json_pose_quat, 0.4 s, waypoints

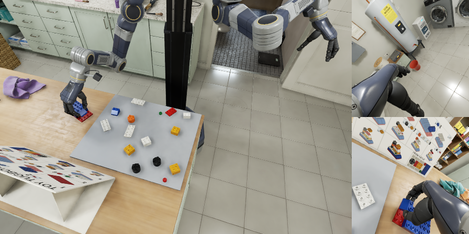R 446 -418 61, 0 0 -100, 85 -53 0, 26, tips 15 25 124, 24 66 125, 6 66 125, -10 42 56, -22 42 51. L 242 589 261, 0 0 -100, -62 -78 -1, 96, tips 15 12 123, 21 -106 124, 4 -106 125, -13 -107 122, -28 -104 102. Base. Camera 1008 10 702, -65 0 -76, -3 100 2
{"right": {"position": [0.446, -0.418, 0.061], "rotation": [0.001, 0.873, 0.487, 0.000], "gripper": 0.026, "thumb": [0.015, 0.025, 0.124], "index": [0.024, 0.066, 0.125], "middle": [0.006, 0.066, 0.125], "ring": [-0.010, 0.042, 0.056], "little": [-0.022, 0.042, 0.051]}, "left": {"position": [0.242, 0.589, 0.261], "rotation": [0.002, -0.944, 0.330, -0.001], "gripper": 0.096, "thumb": [0.015, 0.012, 0.123], "index": [0.021, -0.106, 0.124], "middle": [0.004, -0.106, 0.125], "ring": [-0.013, -0.107, 0.122], "little": [-0.028, -0.104, 0.102]}, "base": [0.000, 0.000, 0.000]}

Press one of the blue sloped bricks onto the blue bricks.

{"right": {"position": [0.444, -0.432, 0.055], "rotation": [0.002, 0.883, 0.469, 0.000], "gripper": 0.011, "thumb": [0.017, 0.048, 0.117], "index": [0.022, 0.053, 0.122], "middle": [0.005, 0.055, 0.120], "ring": [-0.011, 0.043, 0.056], "little": [-0.022, 0.042, 0.050]}}
